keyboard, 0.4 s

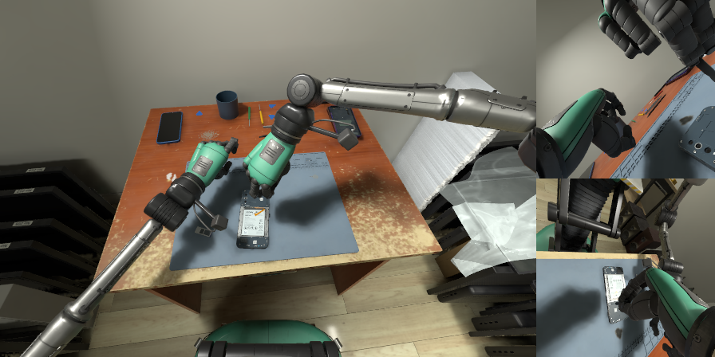R 4 415 280, -3 99 13, -65 7 -76, 0, tips 13 38 124, 21 48 122, 4 54 123, -9 33 67, -19 34 62. L -94 434 401, 26 63 73, -38 76 -52, 10, tips 17 -29 107, 18 -65 108, 6 -43 74, -10 -40 66, -21 -40 60. Base. Head 0 44. Camera 1259, 0 80 60, 100 0 0

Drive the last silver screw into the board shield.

R> e2 L> x1
